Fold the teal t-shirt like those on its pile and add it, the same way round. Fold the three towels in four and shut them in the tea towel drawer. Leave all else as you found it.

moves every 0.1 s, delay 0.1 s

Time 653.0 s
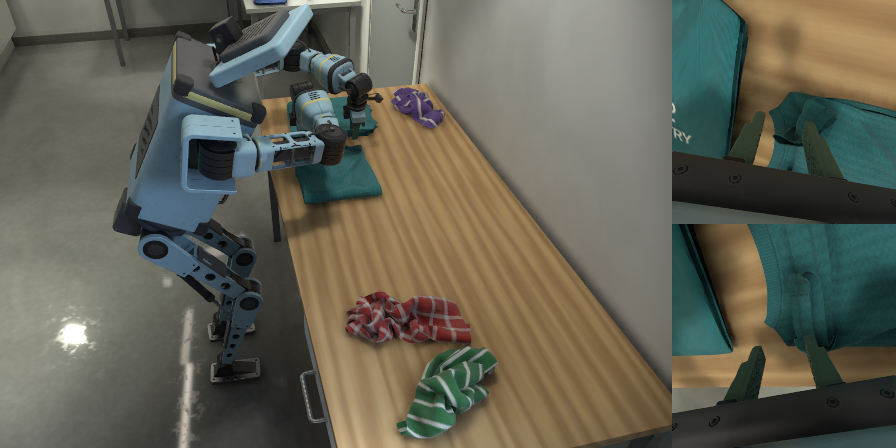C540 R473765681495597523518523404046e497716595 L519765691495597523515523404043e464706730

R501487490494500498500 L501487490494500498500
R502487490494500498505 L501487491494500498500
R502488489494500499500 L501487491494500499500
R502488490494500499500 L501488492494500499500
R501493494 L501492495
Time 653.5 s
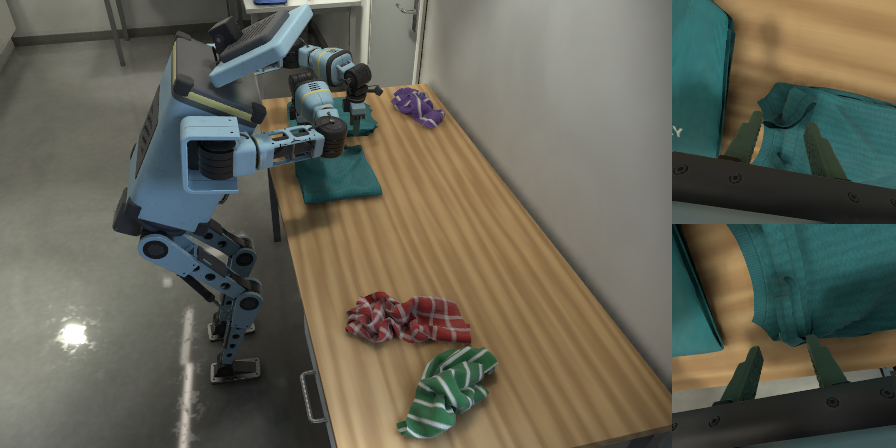C540 R474758675498599512518512402051e498710595 L520758686497599512516512402048e463704731

L500497498499500500503
hold
hold
hold
hold
R504502481499500500500 L504503481499499499500
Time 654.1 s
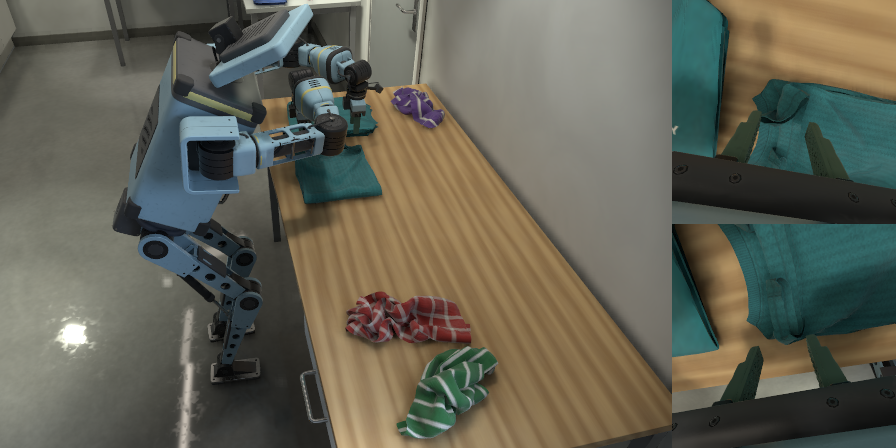C540 R474756674498600509518509402051e498709596 L520756685498600508516509402051e463703731

R508505462498500499500e517501470 L509506462498499499500
R512506453498500499500e519501463 L511507451
R511506454498499500500e517502461 L511506453498499500500
R509506455497499500500 L510506454498498499500
R509506455 L510506455498499499500
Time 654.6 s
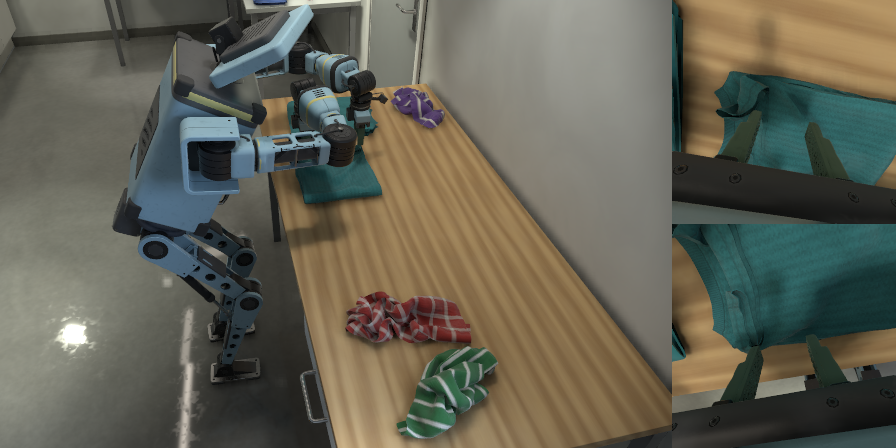C540 R478759656499600506519506402051e505710580 L523759666498600506517506402051e471705720

R510506454498499500500 L510506454498499499500
R511507454497499500500 L511506454498499499500
R510507455 L511507454498499499500
R509508457498500500500e503500458 L510508455498499499500
R509511458498499499500 L509511457498499499500
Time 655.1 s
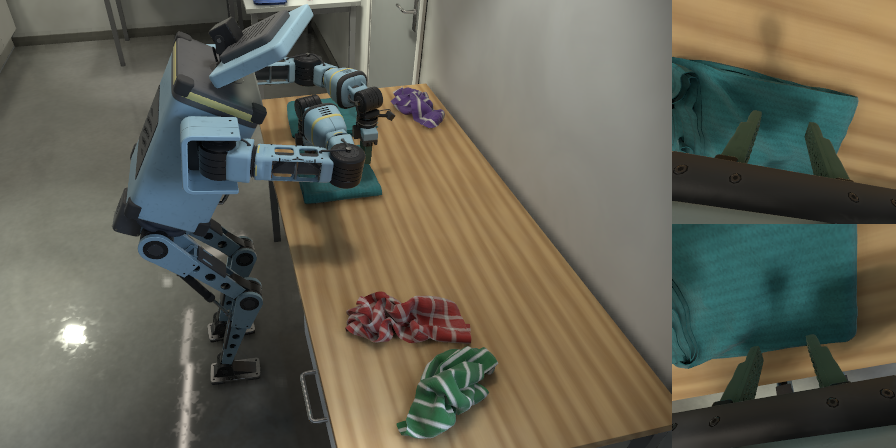C540 R482762631500600503520503402051e509712558 L528762642499600502520502402051e479708700

R509515460498499499500 L509515459498499499500
R508521463 L509521462
R508523468 L508523466
R505516480499500500500 L504516479
hold
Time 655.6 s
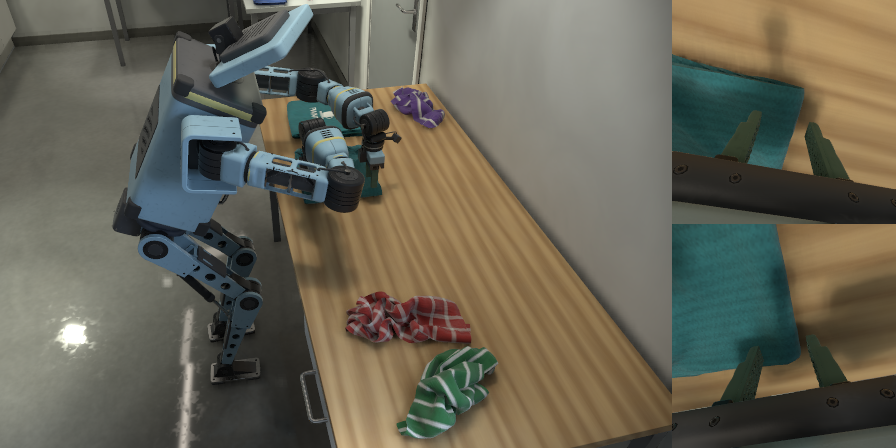C540 R486771610500600500521500402051e507716536 L532771620500600500521500402051e482712679

hold
hold
R500505502 L500506502
R499511504 L499511504
R499514505 L499513506
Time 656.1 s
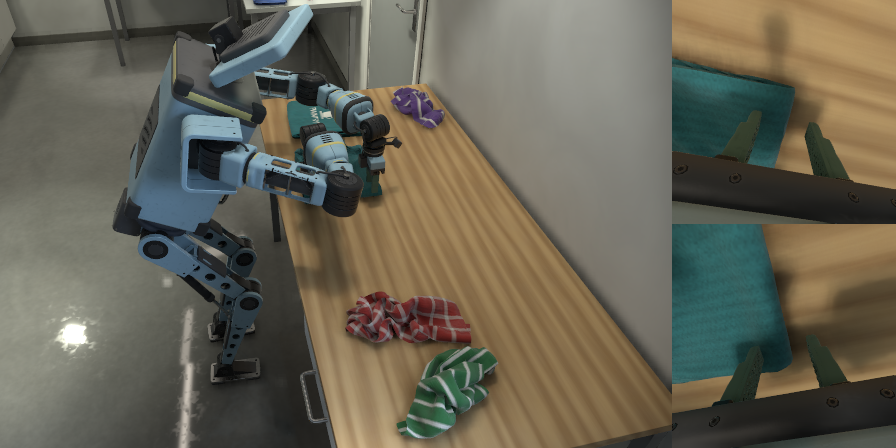C540 R486773609500600500521500402051e506717535 L532773618500600500521500402051e482713678

R499512505 L499511505
R500507503 L499507503
R500502501
hold
hold
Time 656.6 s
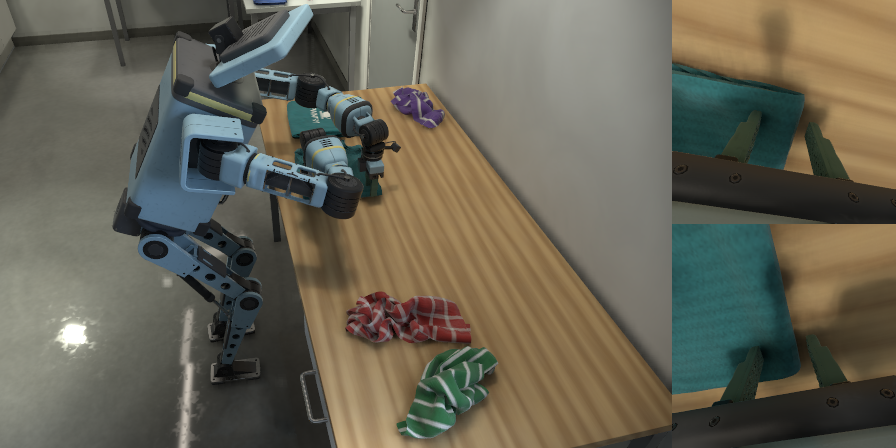C540 R486778611500600500521500402051e506720537 L531778620500600500521500402051e482716679

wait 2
R500501500 L500501499
R500502500 L500503500
R500503500 L500504500
R500504500 L501504500
R500504500 L500504500
R500503500 L500504500
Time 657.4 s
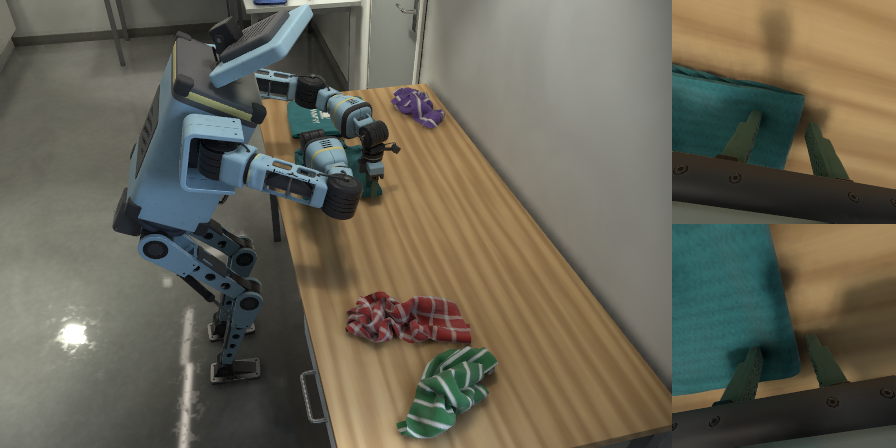C540 R486779611500600500521500402051e506720537 L532779620500600500521500402051e481716679

R500503500 L500504500
R500504500 L500504500
L500503500
R500503500 L501503500
hold
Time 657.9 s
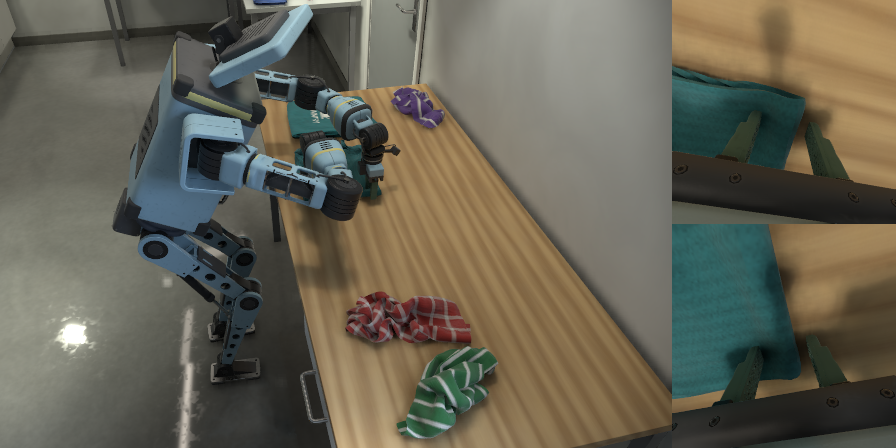C540 R486780611500600500521500402051e505721537 L531781620500600500521500402051e481717679

R500503500500500500496 L500503500500500500495
L500503501
R500503501499500500490 L500503502500500500494
R500503502 L500502502
R499502503499500500484 L500503502499500500490
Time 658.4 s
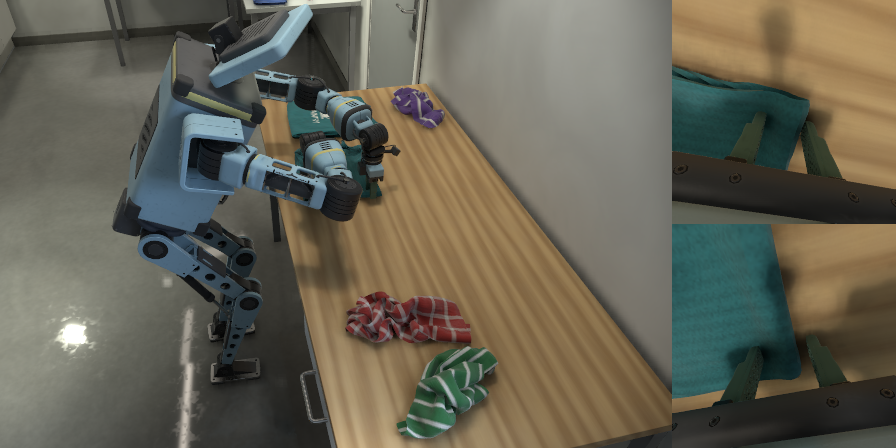C540 R486780611500600500521500402051e505721537 L531782621500600501521500402041e481717679

R499502503 L500503503499500500490
R500503502499500500486 L500503502499500500497
R500503501499500500491 L500503502
R500503501499500500490 L499503502500500500492
R500503501 L499504503
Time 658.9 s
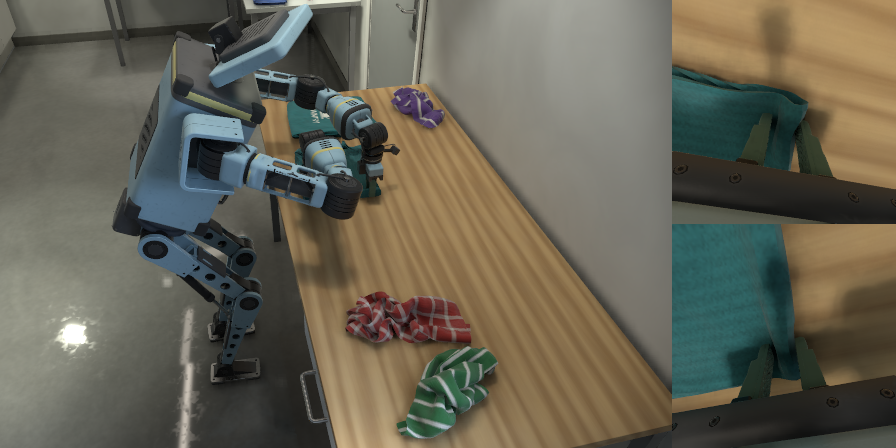C540 R486780613501600500521500402027e506721539 L531781622500600500521500402029e481718680

R500503501499500501495 L500504503500500500493
R500503502 L500503504
R499503502500500500493 L500503503500500500493
R499503502 L500504504
R499503503500500500494 L500504504500500500494
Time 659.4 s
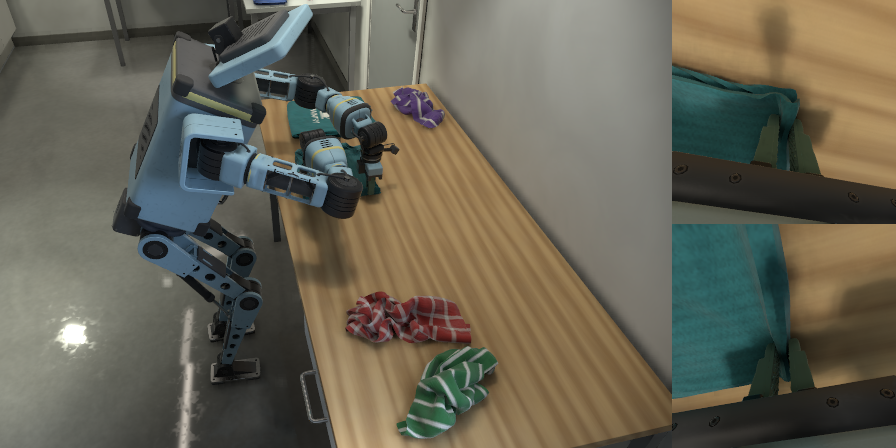C540 R485780614500600500521500402013e506722540 L531781623501600500521500402013e481717681

R499503503499500500494 L500504504
R499503503 L500504505500499501495
R499503503500500501500 L500504505500499501495
R499503503 L500503505500500500500
L500504504
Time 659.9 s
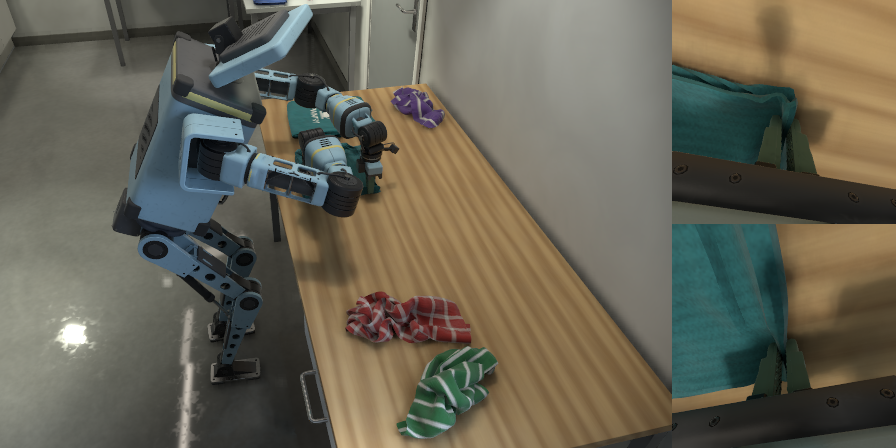C540 R485780615501600500521500402008e506722541 L531781624500600500521500402008e481718683

hold
hold
R500504501
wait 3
R499490503 L499489506
R498476505 L499475509
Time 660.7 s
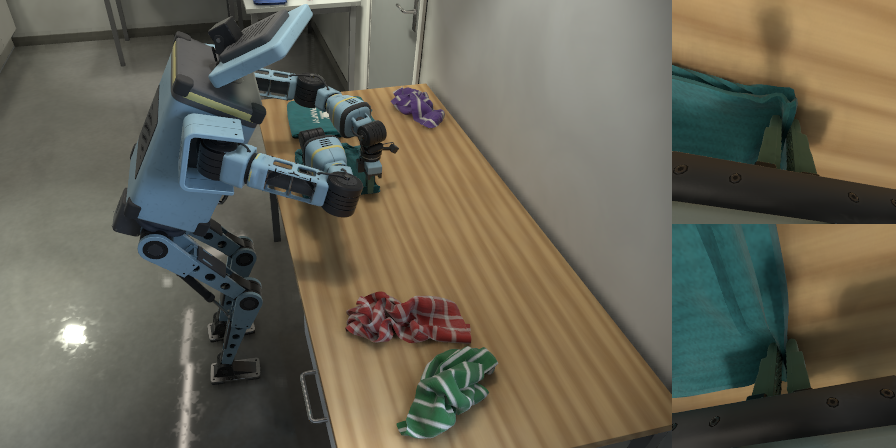C540 R485780615500600500521500402008e506722542 L530781624500600499521499402008e481718683

R498468506 L499467509500499500500
R498467506 L498466508
R499468505500499500500 L498465507
R499468505 L498466509500499500500
R500468505498497500500e504477510 L498467510499497500500
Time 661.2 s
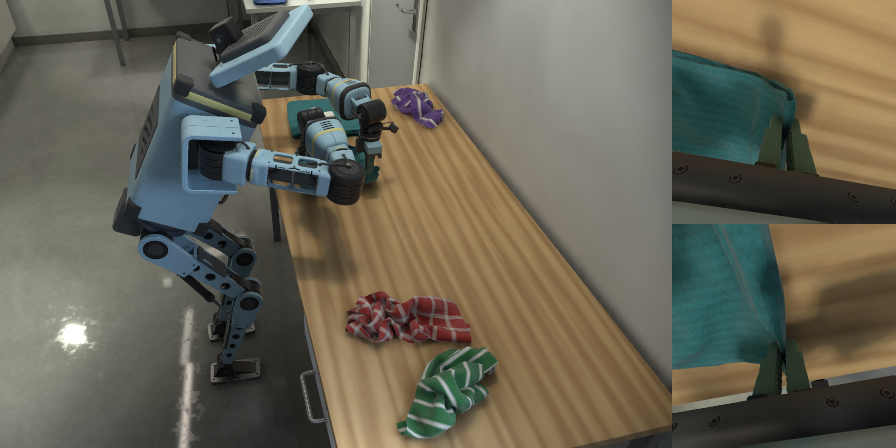C540 R484763618500600500522500402007e508715545 L530764629500600500522500402007e481709689

R501468505497495499500 L499468511498495500500
R501468505497494499500 L499468511497494499500
R502469503496495499500e501471511 L499469512496494499500
R503470503496495499500e500465509 L499470512496494499500
R505471502496494499500e499468506 L499471513497494499500
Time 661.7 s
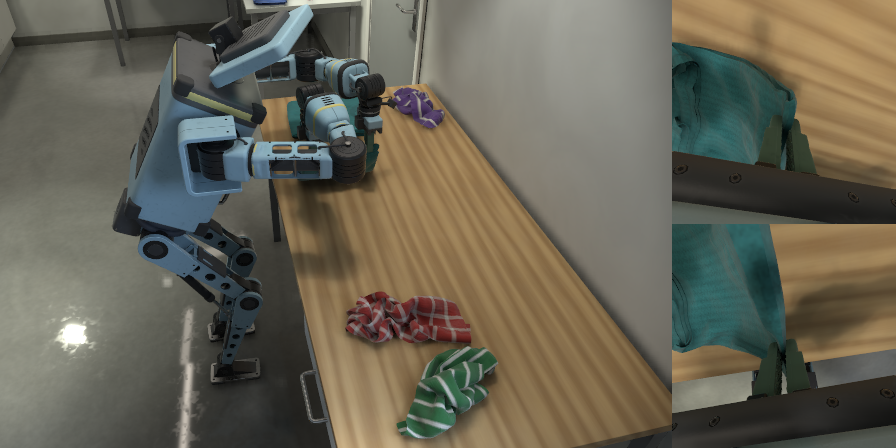C540 R485746621502600494530494405007e510702551 L529746635502600495531494405007e480701697

R507473501496491499500e498471504 L499473513497492499500
R508476499496489498500e497468503 L500475512496489498500
R510478498496488497500e495468499 L501478513496488497500
R512479497496487497500e494470498 L501479512496487497500
R514481496496487497500e494476498 L501481513496486498500
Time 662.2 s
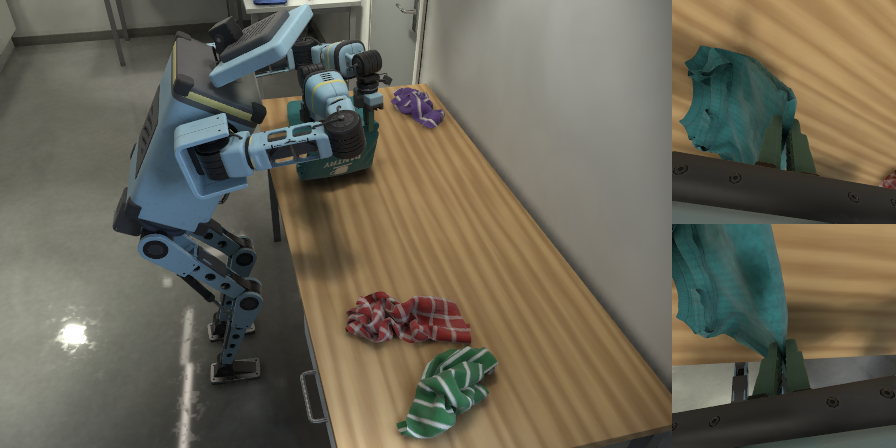C540 R489732620507599488547486413007e508684553 L530733642507599489547487412007e478696705

R514480496496487497500e494478497 L501481513496487497500
R514480496496487497500e493477497 L501480513496487497500
R514481496496487497500e491475498 L501481513496487497500
R514481496496487497500e490475497 L501481512496487497500
R515482497496487497500e492481497 L501482512496487497500
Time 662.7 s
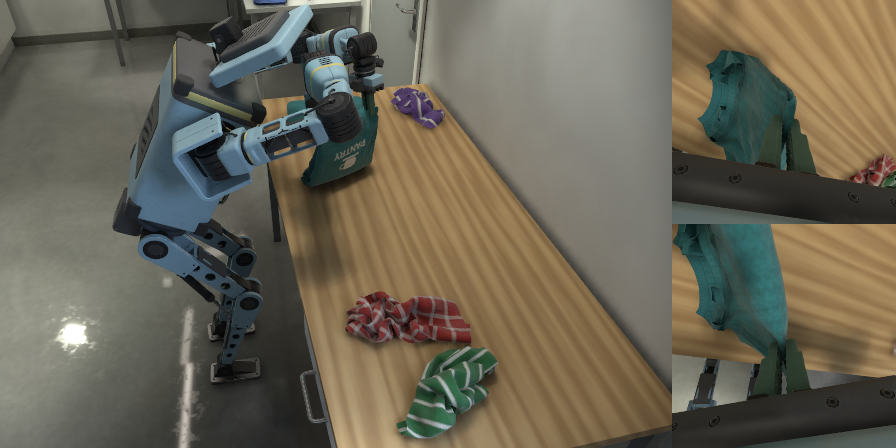C540 R497722618515597484565477428007e504671552 L531722649515598484565478428007e474692713

R516483498497487496500e496491498 L501483511496486497500
R518484499497487496500e498495497 L501484510497486496500
R518485499498487496500 L500485510498487496500
R519485499498487495500 L500485509498487496500
R519485499498487495500 L500485509498487496500
